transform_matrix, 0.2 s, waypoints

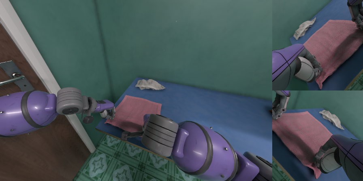R 429 29 808, 2 1 -100, 99 14 2, 0, tips 16 51 120, 21 55 126, 4 46 121, -13 50 122. L 458 227 809, 2 -1 -100, -93 37 -2, 0, tips 16 -54 119, 22 -56 126, 5 -49 122, -12 -50 122. Base. Head 14 36. Camera 204 22 1200, 79 20 -58, 25 -97 0
right matrix: -0.138 0.990 0.016 0.429 0.990 0.138 0.010 0.029 0.008 0.018 -1.000 0.808; gripper: 0.000; thumb: 0.016 0.051 0.120; index: 0.021 0.055 0.126; middle: 0.004 0.046 0.121; ring: -0.013 0.050 0.122
left matrix: -0.374 -0.927 0.021 0.458 -0.928 0.374 -0.008 0.227 0.000 -0.023 -1.000 0.809; gripper: 0.000; thumb: 0.016 -0.054 0.119; index: 0.022 -0.056 0.126; middle: 0.005 -0.049 0.122; ring: -0.012 -0.050 0.122
base: 0.000 0.000 0.000
head: 0.250 0.621

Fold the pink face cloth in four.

right matrix: -0.136 0.989 -0.061 0.435 0.990 0.137 0.014 0.029 0.022 -0.059 -0.998 0.832; thumb: 0.020 0.079 0.102; index: 0.019 0.032 0.114; middle: 0.004 0.043 0.119; ring: -0.013 0.049 0.122
left matrix: -0.373 -0.925 -0.063 0.463 -0.928 0.374 0.010 0.226 0.014 0.062 -0.998 0.831; thumb: 0.021 -0.077 0.102; index: 0.019 -0.030 0.113; middle: 0.005 -0.045 0.120; ring: -0.012 -0.051 0.122
head: 0.253 0.620
